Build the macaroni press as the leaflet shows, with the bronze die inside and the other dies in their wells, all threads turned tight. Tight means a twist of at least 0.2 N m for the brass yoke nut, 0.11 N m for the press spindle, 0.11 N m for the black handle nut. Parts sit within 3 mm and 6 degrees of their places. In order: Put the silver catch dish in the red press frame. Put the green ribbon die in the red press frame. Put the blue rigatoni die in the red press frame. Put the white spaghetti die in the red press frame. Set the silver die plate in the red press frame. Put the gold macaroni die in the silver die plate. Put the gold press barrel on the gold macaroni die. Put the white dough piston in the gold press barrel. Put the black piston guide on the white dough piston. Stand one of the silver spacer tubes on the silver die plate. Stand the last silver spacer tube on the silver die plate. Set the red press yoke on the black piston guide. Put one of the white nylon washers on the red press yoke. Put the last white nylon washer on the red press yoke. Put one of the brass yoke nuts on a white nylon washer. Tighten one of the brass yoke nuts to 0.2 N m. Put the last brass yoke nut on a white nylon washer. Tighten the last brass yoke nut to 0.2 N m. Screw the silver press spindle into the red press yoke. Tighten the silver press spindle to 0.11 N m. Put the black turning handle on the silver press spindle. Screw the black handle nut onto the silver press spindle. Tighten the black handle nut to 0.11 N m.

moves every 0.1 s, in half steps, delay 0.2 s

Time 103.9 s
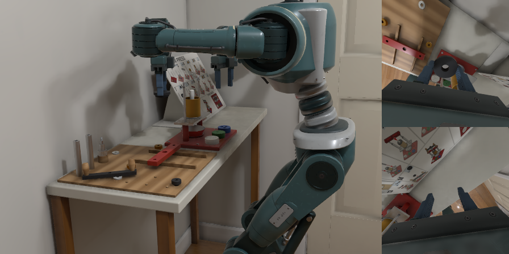C515 R533574696500600501575499566059e606515713 L477561615499600499509501600053e475510543

L575490542
L572504529500498500500
L550514514
L527516505
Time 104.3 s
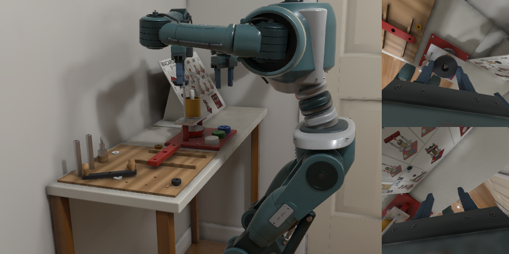C515 R533574696500600501575499566059e606515713 L494556626498600500507500600053e478508555

L511510500
hold
hold
hold
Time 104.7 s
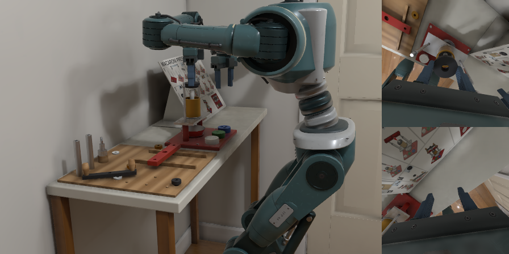C515 R533574696500600501575499566059e606515713 L499559628498600500507501600053e478509556

hold
L500510500
L500518500
L500520500501500502500
L500518500
hold
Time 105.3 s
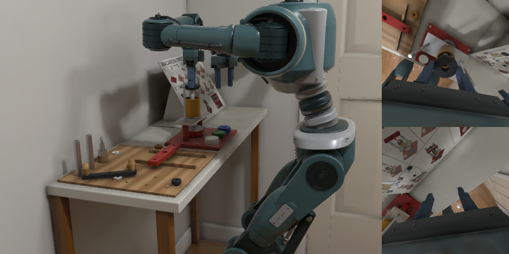C515 R533574696500600501575499566059e606515713 L499561628498600500507501600053e478511556

hold
hold
L500508500
L500518500
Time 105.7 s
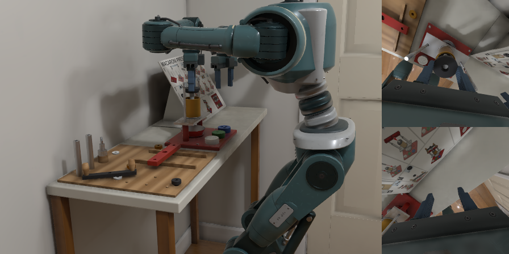C515 R533574696500600501575499566059e606515713 L499563628498600500507500600053e478511556

L500524500
L500526500
L500524500
L501516502
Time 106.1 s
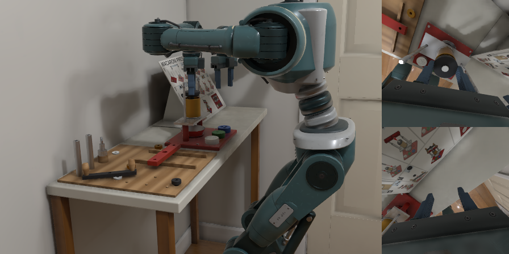C515 R533574696500600501575499566059e606515713 L499568628498600500507500600053e478514556

L500508500
hold
hold
L500502500500500500517
hold
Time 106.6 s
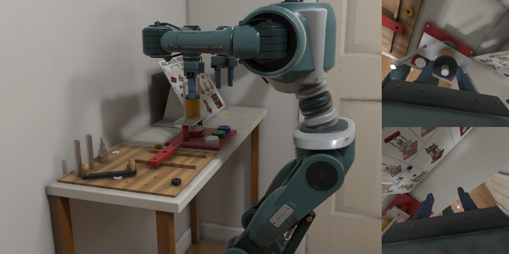C515 R533574696500600501575499566059e606515713 L499570628498600500507500600053e478515556

hold
hold
hold
hold
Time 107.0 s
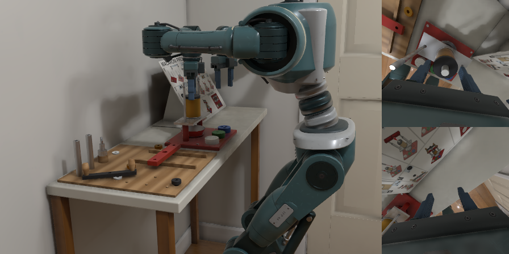C515 R533574696500600501575499566059e606515713 L499571628498600500507500600070e478515556

L500488500
L498478501
L487470505
L471468509500502500500
L453472500500504500500
